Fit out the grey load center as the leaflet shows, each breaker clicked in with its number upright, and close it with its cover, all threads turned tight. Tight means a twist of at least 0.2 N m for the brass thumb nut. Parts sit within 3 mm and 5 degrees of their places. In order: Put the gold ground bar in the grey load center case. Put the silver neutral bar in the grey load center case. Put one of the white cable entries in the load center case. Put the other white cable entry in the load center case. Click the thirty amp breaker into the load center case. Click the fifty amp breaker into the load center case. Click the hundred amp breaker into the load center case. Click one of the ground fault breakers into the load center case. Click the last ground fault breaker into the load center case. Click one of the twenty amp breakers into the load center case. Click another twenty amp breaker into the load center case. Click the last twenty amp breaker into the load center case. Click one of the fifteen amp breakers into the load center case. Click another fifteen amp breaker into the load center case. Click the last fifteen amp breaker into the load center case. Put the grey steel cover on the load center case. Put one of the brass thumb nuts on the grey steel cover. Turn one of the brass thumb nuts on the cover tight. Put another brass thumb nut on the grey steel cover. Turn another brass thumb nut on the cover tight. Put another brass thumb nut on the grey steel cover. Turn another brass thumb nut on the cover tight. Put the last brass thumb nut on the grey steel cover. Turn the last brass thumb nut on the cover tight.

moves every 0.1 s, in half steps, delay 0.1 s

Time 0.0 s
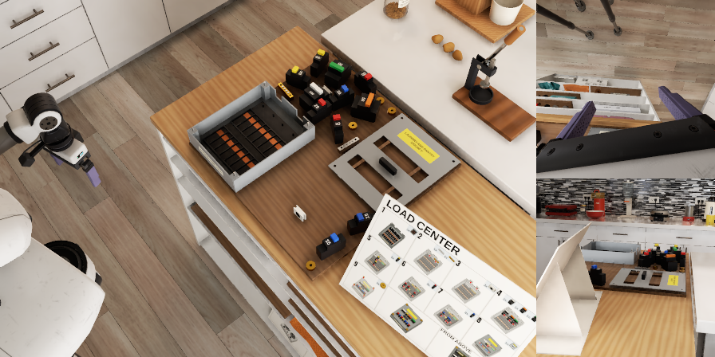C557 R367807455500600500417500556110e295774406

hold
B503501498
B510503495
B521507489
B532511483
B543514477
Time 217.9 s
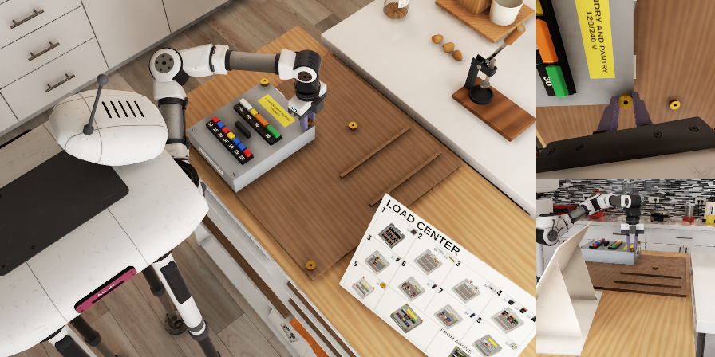C557 R508849519500600500566500575023e418797529

hold
R500504500500550500500
R500504500500600500500
R500504500500624500500e508552521
R500504498502626500500
R500504498502628500500
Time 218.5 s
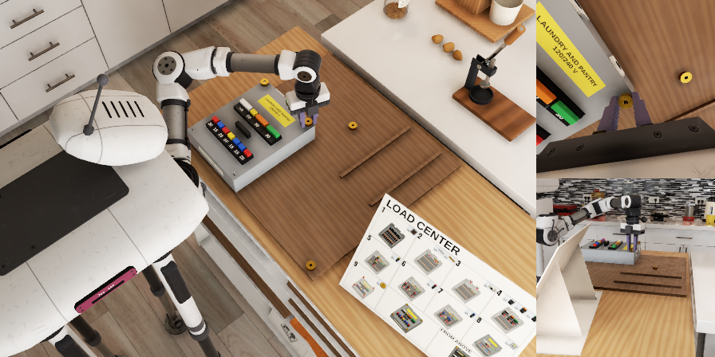C557 R508849519500600500598500520023e419803532

R500504498500628500500e505526508
R498504500500628502500e502514504
R498504500500628502500e504508502
R498504500500628502500e500500500
R498504500500628502500
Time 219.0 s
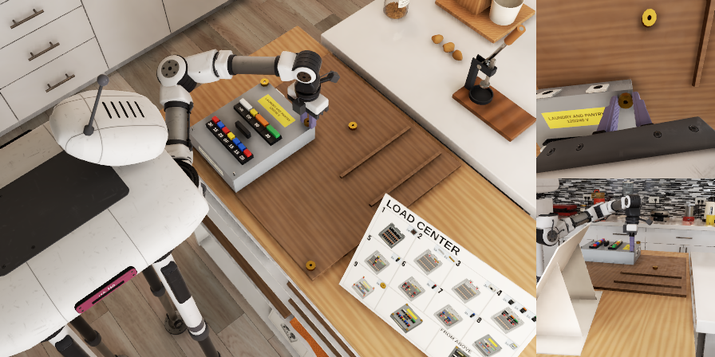C557 R508849519501600500562500421023e421809534

R498504500500628502500e500500500
R498504500500628502500
R498504500502628502500e498494498
R498504500502628502500e500500500
R498504500502628502500e498498500
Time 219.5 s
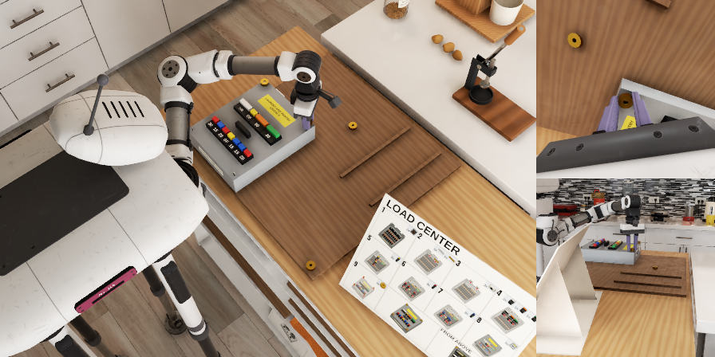C557 R508849519501600500467500406023e421810534

R498504500500628502500e500500500
R498502500500628502500e498494498
R498502502502626502500e498494498
R498502502502628502500e502506502
R498502502500628502500e500498500
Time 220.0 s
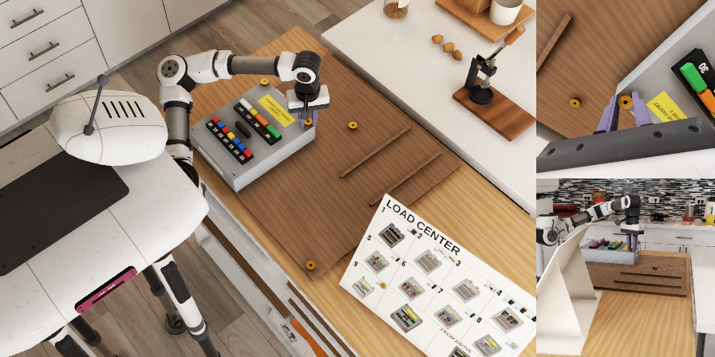C557 R508849519501600500400501499023e420809534

R500502500500628502500
R500502500502626502500e500494498
R500502500502626502500e500502500
R500502500500618502510
R500502500500578502500
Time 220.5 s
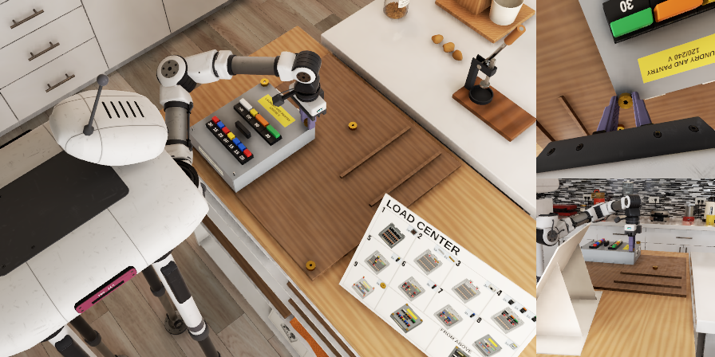C557 R508849519501600500445500584023e421809534

R500502500500532500500
hold
R500500502500492500500
R500500502500452500500
R500500500500406500500
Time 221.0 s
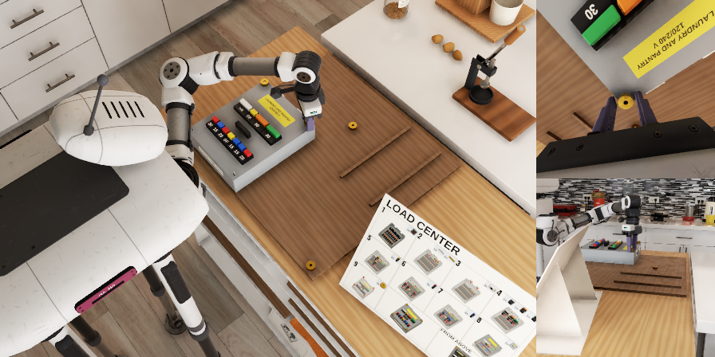C557 R508849519500600500472500596033e421812534

R500500500500380500500e489456487
R500500500500376500500
R500500500500376500500
R500500500500376498500e493474489
R500498500500376498500e494486494
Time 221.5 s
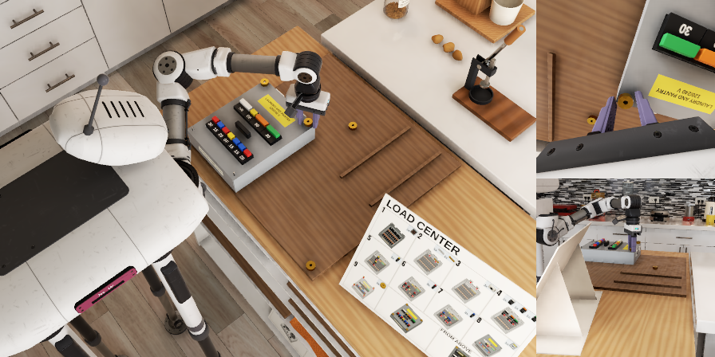C557 R508849519500600500403500525033e419802531

R500500500500376498500e498500500
R500500500500376500500e500498500
R500500500498376500500e500502502
R500500500500376498500e498498500
R500500500500376498500e498502500
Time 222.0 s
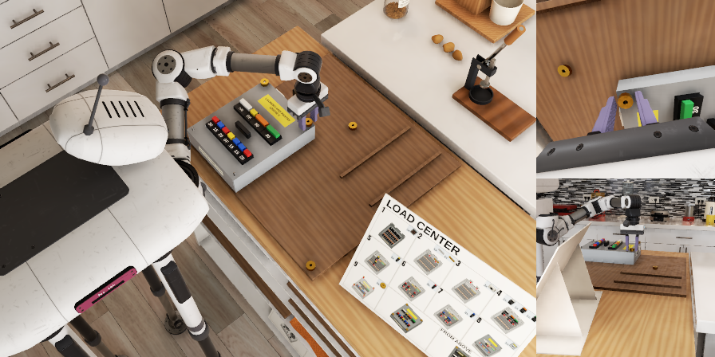C557 R508849519500600500425500434033e419801531

R500500500500376500500e498496498
R500500500498376500500e500502500
R500500500500376500500e500498500
R500500500500376498500e500504502
R500500500500376498500e500496498
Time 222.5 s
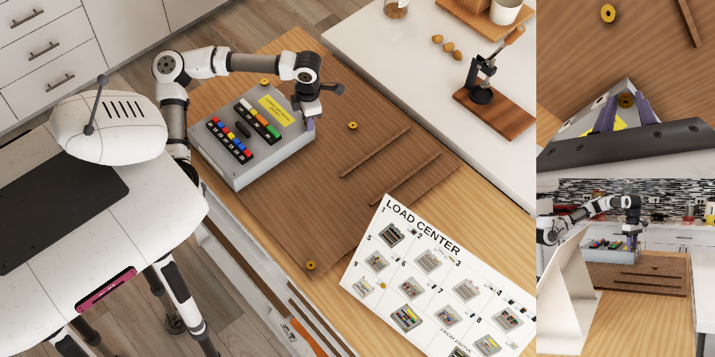C557 R508849519500600500535500406033e419801531

R500500500500376500500e500502500
R500500500500376500500e500496498
R500500500500376500500e500504502
R500500500500376500500e498496500
R500500500500376500500e502508504
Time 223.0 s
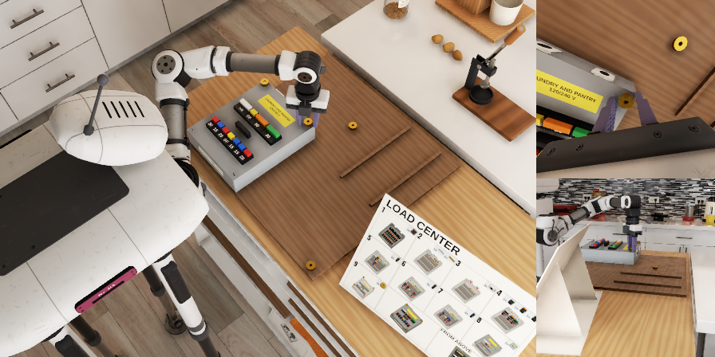C557 R508849519500600500597500477033e419800531

R500500500500376500500e498496498
R500502500500384498467
R500500500500424500500
R500498500500468500500
hold
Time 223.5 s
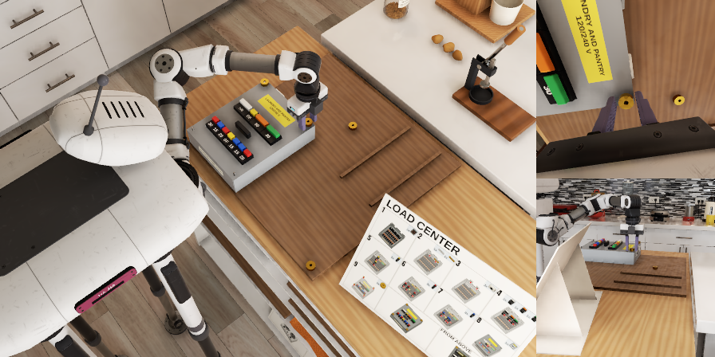C557 R508849519500600500574500567033e418797529

R500500500
hold
R500500500500510500500
R500500500500550500500
R500500500500594500500e507538517
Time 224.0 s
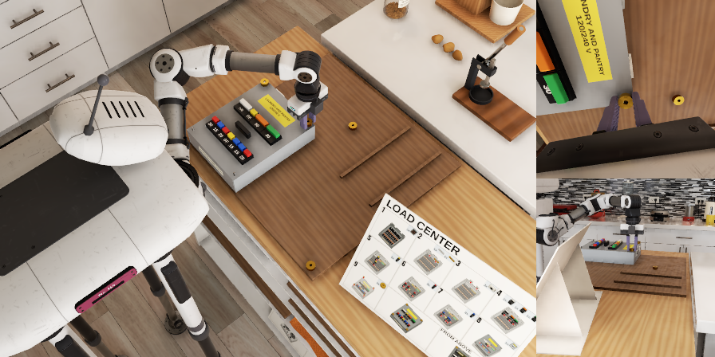C557 R508849519500600500576500565023e418797529

R500500500500618500500
R500500500500622500500
R500500500500624502500
R498500500500624502500
R498500500500624500500e504514504
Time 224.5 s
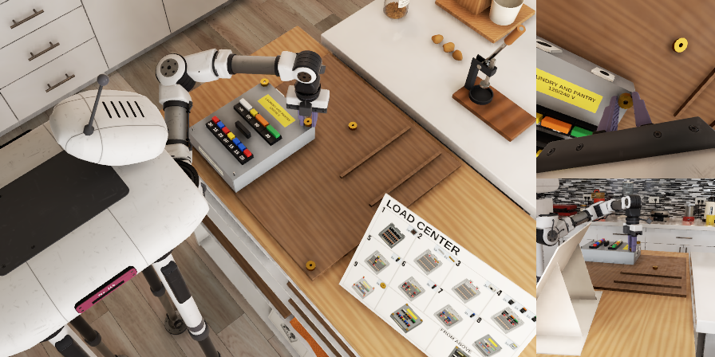C557 R508849519500600500595500468023e420807533

R498500500500624500500e500500500
R498500500502624500500e498488496
R498500500502624502500
R498500500502624502500e500494498
R498500500500624502500
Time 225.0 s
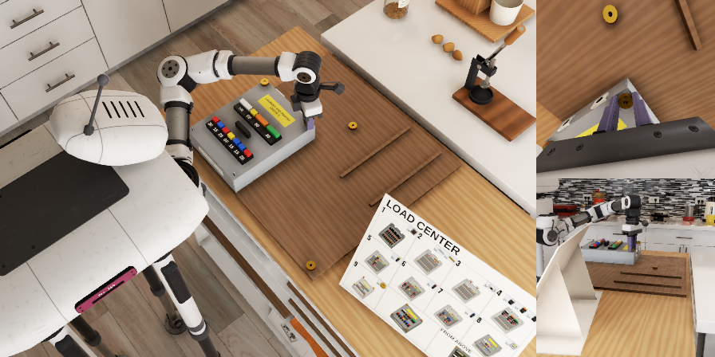C557 R508849519500600500516500401023e421809534

R498500500500624502500e498492498
R498500500500624502500e500498500
R498500500502624500500e500494498
R498500500502624502500e500500500
R498500500502624502500e502506502
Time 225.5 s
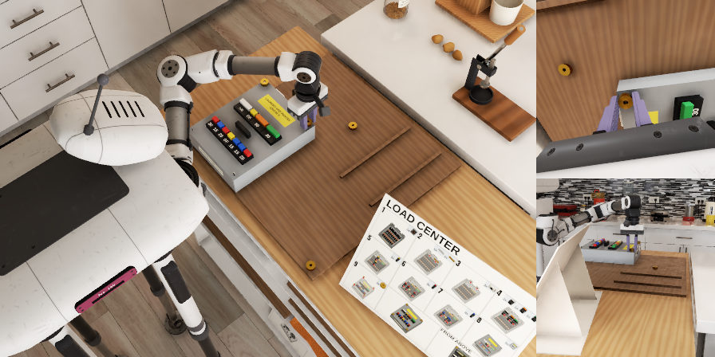C557 R508849519500600500420500440023e421809534

R498500500500624502500e500500500
R500500500500626502500e504502500
R500500500500626502500e498492498
R500500500500624502500e502500500
R498500500500624500500e498494498
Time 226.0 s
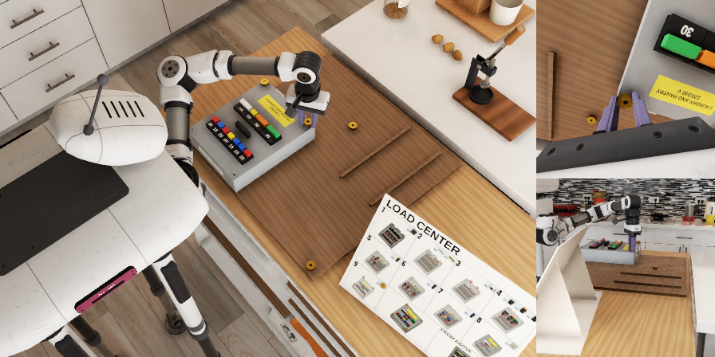C557 R508849519500600500410500544023e421809534

R500500500500624500500e500502500
R500500500502616502510
R500500500502576500500
R500500500500532500500
hold
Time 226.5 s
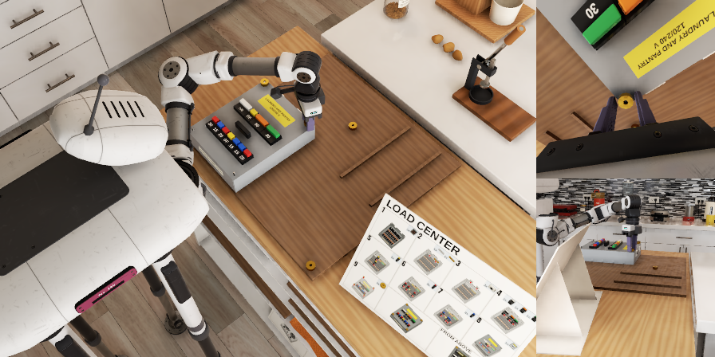C557 R508849519501600500476500597033e421811534

hold
R500500500
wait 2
R500500500500452500500
R500500500500402500500
R500500500500378500500
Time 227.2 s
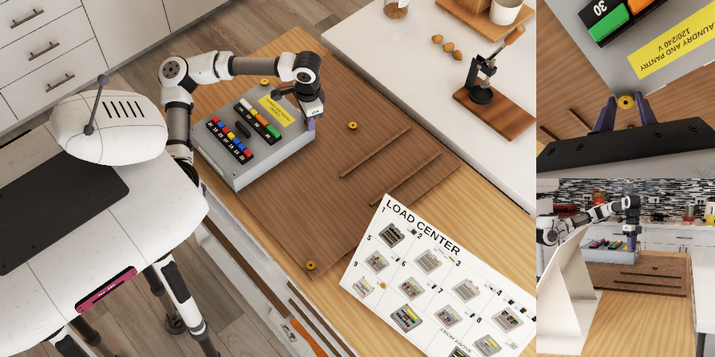C557 R508849519500600500457500590033e421811534

R500500500500376500500e489452483
R500500500500376500500
R500498500500376498500e495478492
R500498500500376498500e496488496
R500500502500376498500e500504502
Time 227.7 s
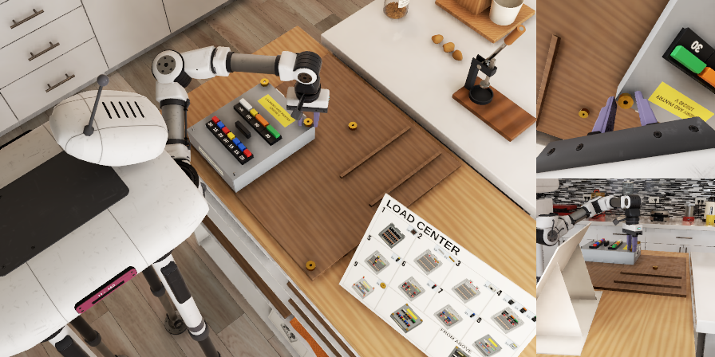C557 R508849519500600501401500515033e419801531

R500500500500376500500e498494498
R500502500498376498500e500506502
R500500500500376498500e498496498
R500500500500376500500e498508504
R500498500500376500500
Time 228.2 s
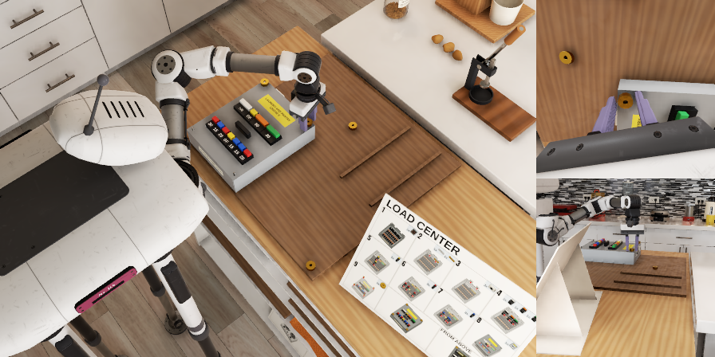C557 R508849519500600501450501413033e419800531

R500500500498376498500e500504502
R500500500500376498500e498498500
R500502500500376500500e502510504
R500500500500376500500e500492496
R500500500500376498500e498506502
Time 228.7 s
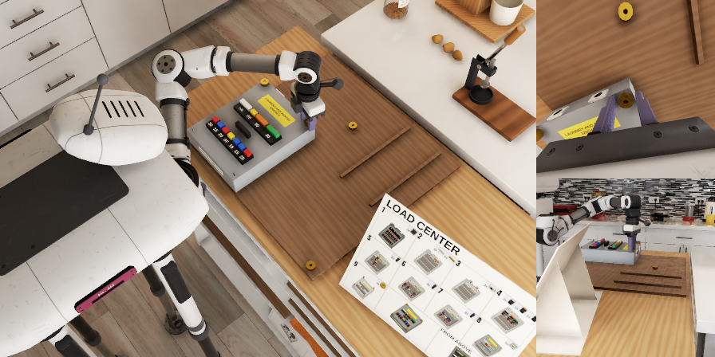C557 R508849519500600500554500416033e419800531

R500498500500376498500e498498500
R500500500498376500500e502508504
R500500500500376500500e500496498
R500502500500376500500e500506502
R500500500500376500500
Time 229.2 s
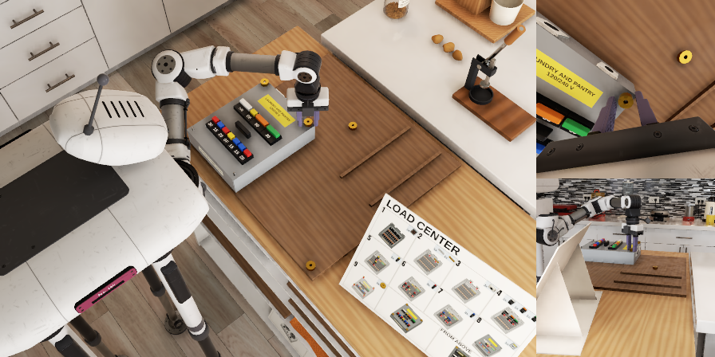C557 R508849519500600500600500498033e419801531

R500500500500384500467e500504502
R500498500500424500500
R500500500500468500500
hold
hold
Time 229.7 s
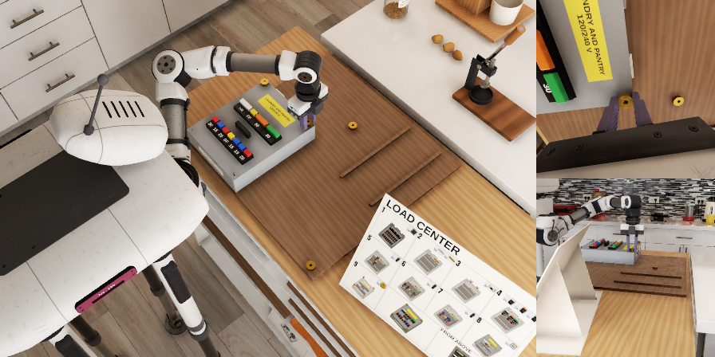C557 R508849519500600500573500569024e419800531

hold
R500500500500508500500
R500500500500548500500e503526510
R500500500500594500500
R500500500500620500500
R500500500500624500500
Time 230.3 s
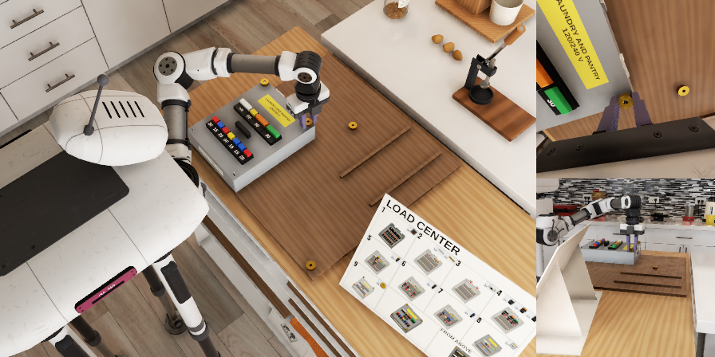C557 R508849519500600500591500542023e420805532

R500500500500624500500e504514504
R498500500500624500500
R498500500500624502500e498498500
R498500500500624502500e502500500
R498500500500624502500e502494498
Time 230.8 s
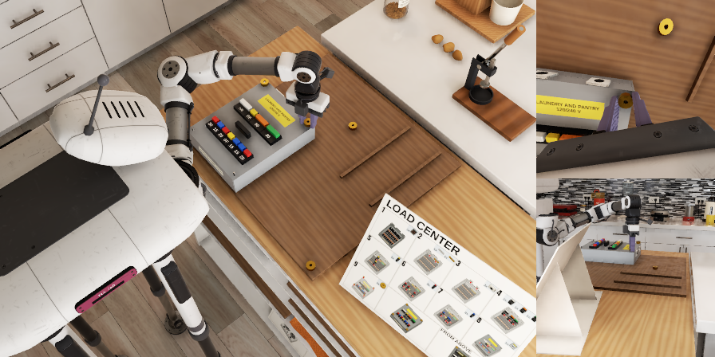C557 R508849519500600500580500439023e421810534

R498500500502624500500e498500500
R498500500502624500500e502502500
R498500500502624502500e502494498
R498500500500624502500
R498500500500624502500e498494498
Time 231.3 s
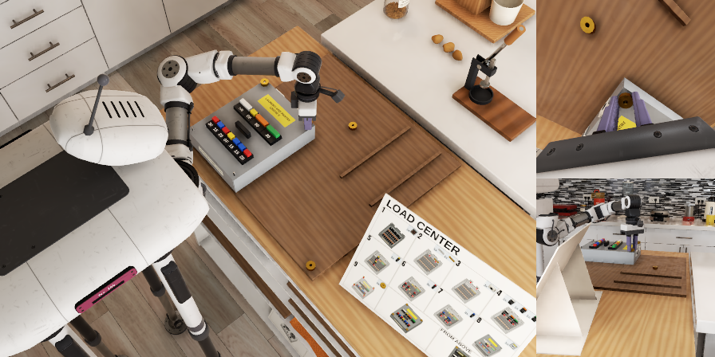C557 R508849519500600500483500401023e421809534

R498500500500624500500e500500500
R498500500500624502500e498492498
R498500500502624502500e502500500
R500500500502624502500e504502500
R500500500500624502500e500498500
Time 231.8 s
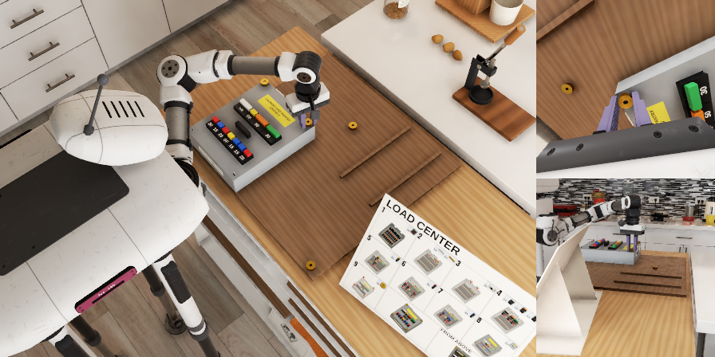C557 R508849519500600500405500469023e421809534

R500500500500626502500
R498500500500626502500e500494498
R498500500500624502500
R498498500500624500500e498494498
R500498500500616502510e500498500
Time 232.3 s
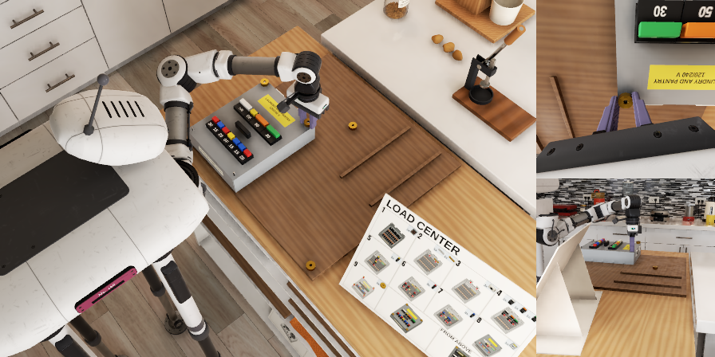C557 R508849519500600500422500562023e421810534

R500498500502576500500
hold
R500498500500506500500
R500500500500492502500
R500502500500452500500
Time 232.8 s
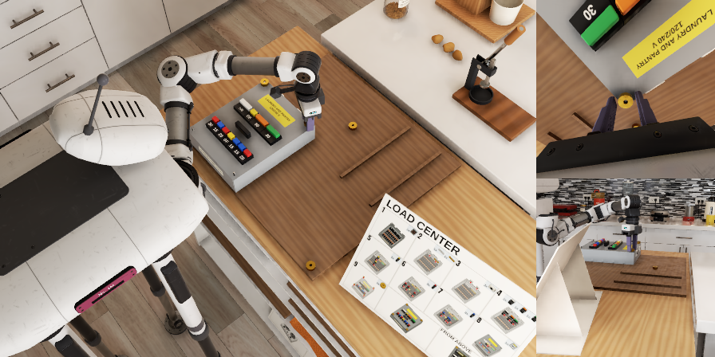C557 R508849519501600500477500597033e421810534

R500500500500406500500e491466489
R498500500500382500500
R500500500500376500500
R500500500500376498500e493468487
R500500500500376498500e494484494
